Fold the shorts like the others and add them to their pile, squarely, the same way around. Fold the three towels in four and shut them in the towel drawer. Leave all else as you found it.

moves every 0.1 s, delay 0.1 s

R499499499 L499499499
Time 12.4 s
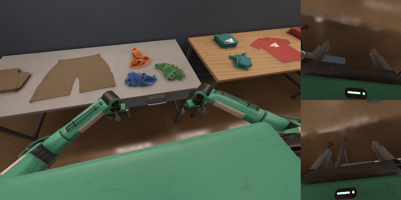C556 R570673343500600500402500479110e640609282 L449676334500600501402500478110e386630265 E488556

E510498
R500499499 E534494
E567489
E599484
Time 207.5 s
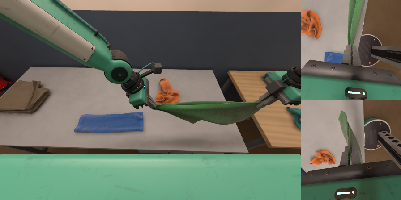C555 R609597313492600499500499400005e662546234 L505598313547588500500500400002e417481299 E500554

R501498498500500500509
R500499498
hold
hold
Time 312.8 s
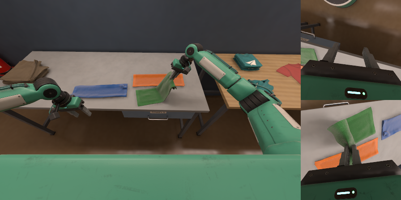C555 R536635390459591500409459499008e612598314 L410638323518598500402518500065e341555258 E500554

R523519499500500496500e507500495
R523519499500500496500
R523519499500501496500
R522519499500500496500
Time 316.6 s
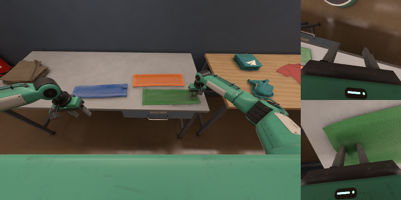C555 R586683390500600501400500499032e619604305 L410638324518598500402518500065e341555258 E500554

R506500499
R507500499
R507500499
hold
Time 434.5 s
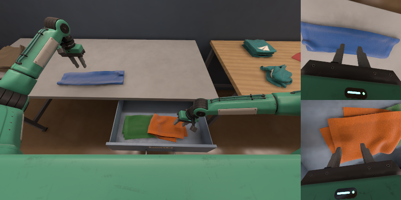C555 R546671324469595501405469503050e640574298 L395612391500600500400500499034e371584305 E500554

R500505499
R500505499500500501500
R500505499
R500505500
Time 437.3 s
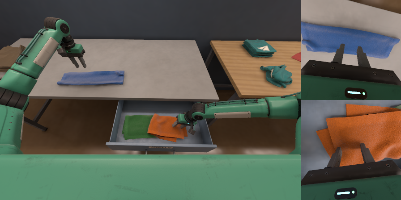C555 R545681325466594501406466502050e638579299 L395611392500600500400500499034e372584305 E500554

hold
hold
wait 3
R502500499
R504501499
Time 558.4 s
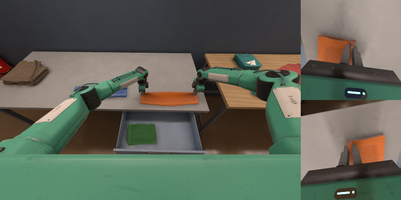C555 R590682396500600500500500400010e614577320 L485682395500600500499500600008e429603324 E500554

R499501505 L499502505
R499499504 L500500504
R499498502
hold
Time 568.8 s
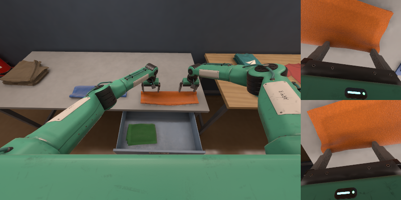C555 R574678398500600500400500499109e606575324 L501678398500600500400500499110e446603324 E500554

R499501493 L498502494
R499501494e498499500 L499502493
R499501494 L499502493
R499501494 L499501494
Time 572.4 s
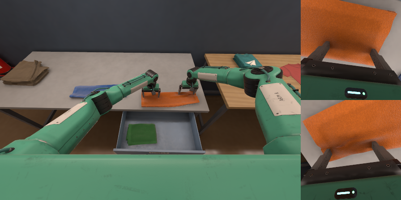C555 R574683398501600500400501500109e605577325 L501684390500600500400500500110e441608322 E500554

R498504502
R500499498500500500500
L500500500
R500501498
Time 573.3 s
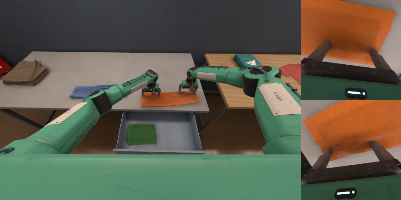C555 R574682398502600499400502501109e604577325 L501682390500600500400500500110e440608322 E500554

R498484505501497502500 L498471499
R498485502501495502500 L498475499
R499487500500493501500 L495479499
R500488499500491500500 L492482499
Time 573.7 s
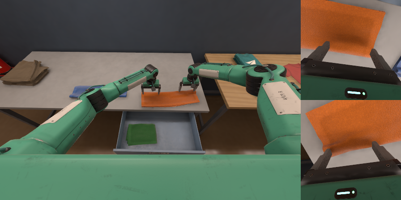C555 R574677400499600500400499495109e605575325 L501672390500600500400500500110e436606323 E500554

R500488499500489500500 L487484499
R500489498500489500500 L482484500
R501489497500489500500 L478485500
R502490496500489500500e501496501 L475486500
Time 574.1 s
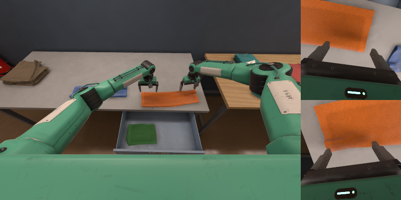C555 R574673400499600500402499479109e607573324 L495665390500600500400500500110e430604323 E500554

R502491495500489500500e501495500 L471488500e478493501
R502492494500489500500e502496500 L468489500
R502492493500489500500 L464490501
R502494492500489500500 L462493501
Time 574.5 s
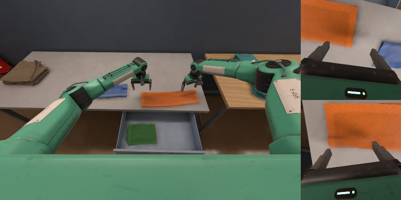C555 R576669398499600500407499463109e610570323 L482660390500600501400500500110e419602323 E500554

R504495490500490500500 L458495501
R504496489500490500500 L459497501
L473498500
R500498497500498500500
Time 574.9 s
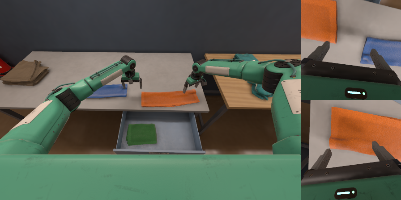C555 R577668395499600500414499450109e615568321 L465659391501600500400501500110e405601319 E500554

R500499499
hold
hold
hold
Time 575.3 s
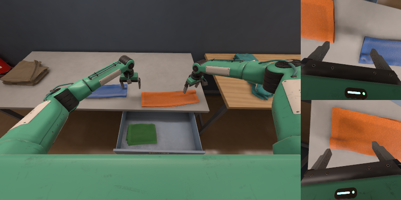C555 R577668394499600500414499449109e615568321 L465659391500600500400500500110e405601319 E500554

R498499498
hold
hold
hold
R490493495500504500461 L483494499500499500460
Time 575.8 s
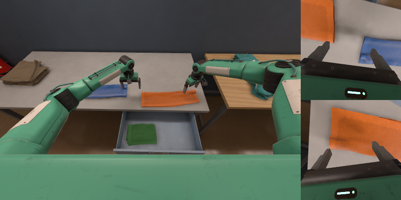C555 R577668394499600500414499449109e615568321 L465659391500600500400500500110e405601319 E500554

R481488491500507500500 L466489499
R476486489500509499500 L457488499
R476487488500509499500e493491505 L458489498e476490493
R477488489500509500500e493491505 L459490499
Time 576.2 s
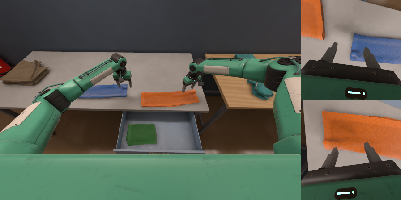C555 R570664391500600500409500459070e615565322 L452655391500600500400500499070e397600316 E500554

R478489489500508500500e493493505 L460490499
R478490489500508500500e492493505 L460492499
R477489489500509500500e492494505 L460493499
R477489489500508500500 L459494499
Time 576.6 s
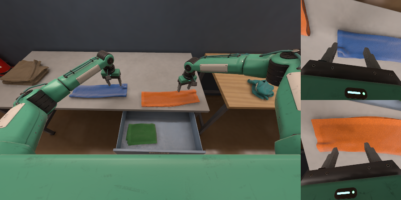C555 R560659387500600500404500471070e613560323 L434651391500600500400500499070e386596312 E500554

R478491488500507500500 L459496498e484493491
R478490489500506500500 L459494499
R478492489500506500500 L460495499
R477492488500506500500 L460497499
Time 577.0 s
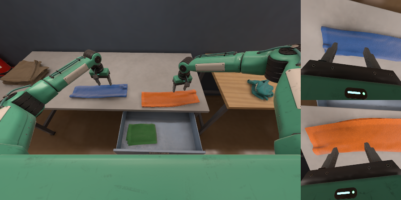C555 R549655382500600500402500482070e609557325 L415649391500600500400500499070e376593305 E500554

R478491489500507500500 L459496499
R478493488500507500500 L459497499
R480494489500506500500 L462497499
R488496493 L477498499
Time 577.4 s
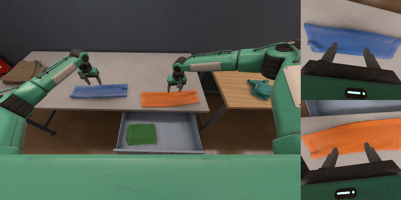C555 R540652377500600500400500492070e606555327 L397649391500600500400500499070e371590301 E500554

R497498497
hold
hold
hold
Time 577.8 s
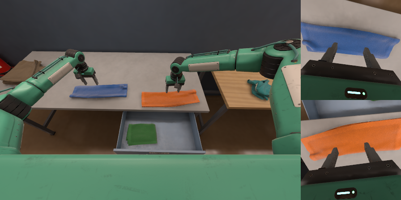C555 R539652377500600500400500492070e605555327 L395649391500600500400500499070e370590301 E500554

hold
R501499499
hold
L502498498
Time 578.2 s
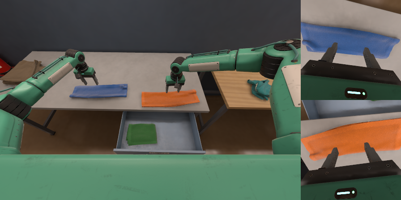C555 R539652377500600500400500492070e606555327 L395649391500600500400500499070e370590301 E500554

hold
L501499499
R501501500
R501511505
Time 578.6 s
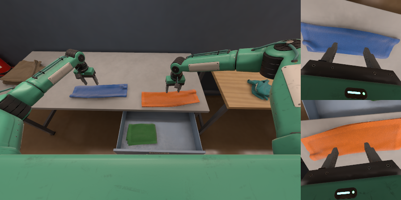C555 R539652377500600500400500492070e606555327 L395649391500600500400500499070e370590301 E500554

R501522510e488516505
R501527511500501500500e485518506
R501527510e486519505 Le503498504
R501527508e486520504
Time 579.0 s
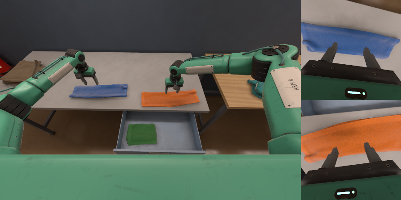C555 R539661381500600499400500493070e602560328 L396648391500600500400500499070e370590301 E500554

R502527507
R502528505
R501528503
R500529502
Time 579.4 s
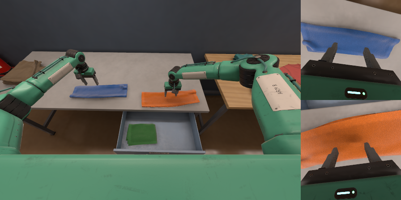C555 R539674384500600499400500493070e597569330 L396649391500600500400500499070e370590301 E500554

R500527501
R501516500
hold
hold
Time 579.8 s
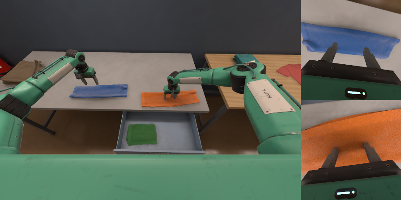C555 R539684385500600500400500493070e594577329 L396649391500600500400500499070e370590301 E500554

hold
R501500499
R500501499
R500503498
R501504498
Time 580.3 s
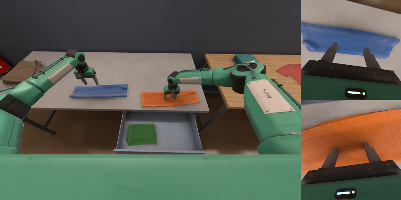C555 R539684385500600500400500493070e593577329 L396649391500600500400500499070e370590301 E500554

hold
hold
R501503499500500500490
R501503499500500500490
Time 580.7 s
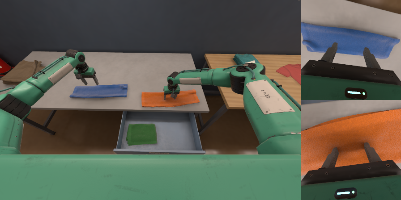C555 R539684385500600500400500493070e594577330 L396649391500600500400500499070e370590301 E500554

R501503498500500500490
R501503498500500500490
hold
R501503498500500500503
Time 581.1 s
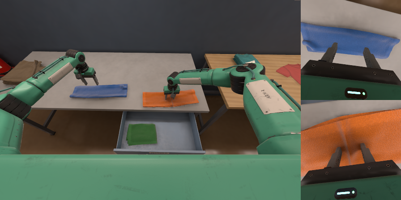C555 R539684386500600500400500493051e593577330 L396649391500600500400500499070e370590301 E500554

hold
hold
hold
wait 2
R501503498500500500490
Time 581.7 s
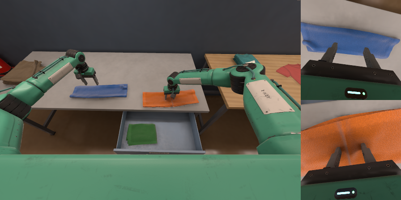C555 R539684386500600500400500493054e593577330 L396649391500600500400500499070e370590301 E500554

R501503498500500500490
R501503498500500500490
R502503499500500500490
hold
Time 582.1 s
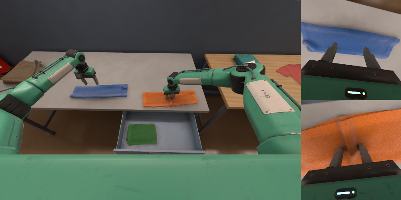C555 R539684386500600501400500493035e594577330 L396649391500600500400500499070e370590301 E500554

R502503498499500500503
hold
R501503498500500500500
hold
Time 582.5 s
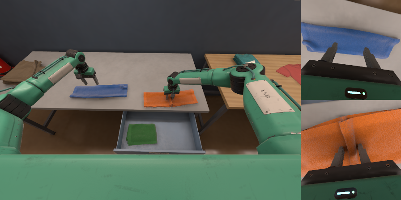C555 R539684385500600500400500494037e594578330 L396649391500600500400500499070e370590301 E500554

hold
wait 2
R501503499500500500490
R501503499500500500490
R501503498500500500493
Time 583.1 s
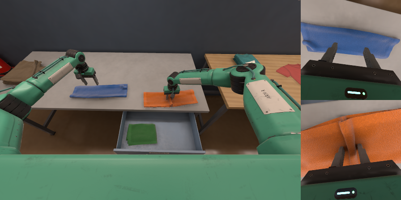C555 R539684386500600500400500494028e594578330 L396649391500600500400500499070e370590301 E500554

hold
hold
hold
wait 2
R502503498500500500490
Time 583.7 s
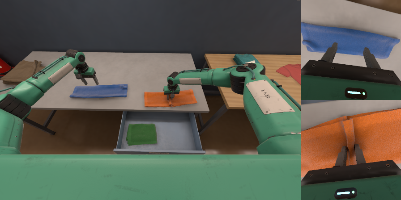C555 R539684386500600501400500494022e594578330 L396649391500600500400500499070e370590301 E500554

hold
hold
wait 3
R501504498499500500493
R501503498499500500493
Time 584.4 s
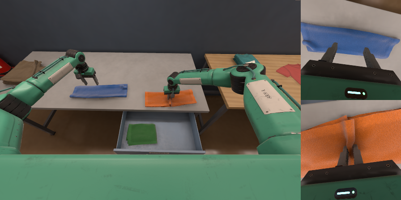C555 R539684386500600501400500494014e594577330 L396649391500600500400500499070e370590301 E500554

R501503498500500500495
R501503498500500500495
hold
hold
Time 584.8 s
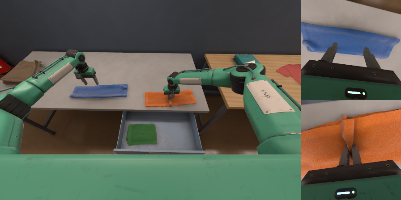C555 R539684386500600500400500494009e594578329 L396649391500600500400500499070e370590301 E500554

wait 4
R501491499
R501482499
R501477499
R502476498
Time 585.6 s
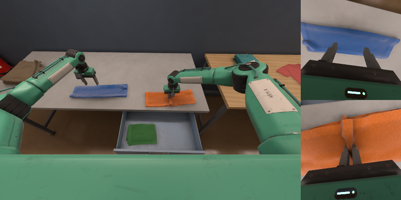C555 R539680385500600500400500494008e596574329 L396649391500600500400500499070e370590301 E500554

R501474500
R501474499e502485502
R501474500
R501475500
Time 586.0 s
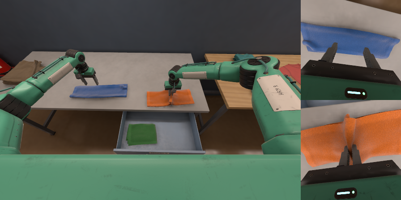C555 R539669385500600500400500494008e599567329 L396649391500600500400500499070e370590301 E500554

R500475499
R501474499
R501474499
R501475499e500485501
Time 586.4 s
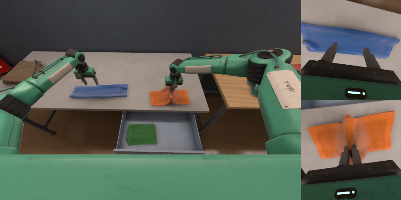C555 R539658385500600500400500494008e602561328 L396649391500600500400500499070e370590301 E500554

R500475499e501486500
R500475499e501489500
R501475499e502490499
R502474498e502487499
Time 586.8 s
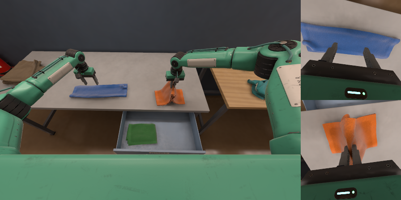C555 R539648385500600500400500494008e603554328 L396649391500600500400500499070e370589301 E500554

R503476496
R502475496500501500500
R502475494
R502475494500501500500
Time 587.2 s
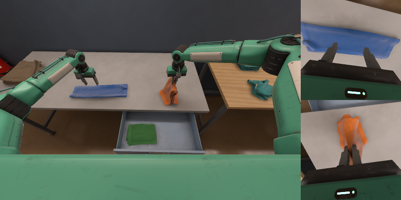C555 R540637384500600500400500494008e606549326 L396649391500600500400500499070e370590301 E500554

R503475493
R503477493500501500500
R502486495
hold
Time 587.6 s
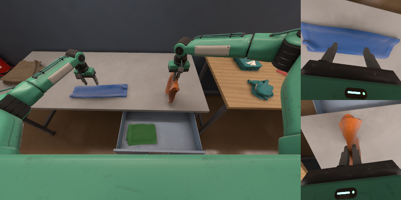C555 R540629382500600500400500495008e609545325 L396649391500600500400500499070e370590301 E500554

hold
R500499499
R501499498500501500500
hold
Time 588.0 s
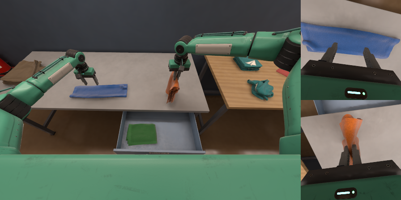C555 R541628382500600500400500495008e609545324 L396649391500600500400500499070e370590301 E500554

hold
hold
R500499499
hold
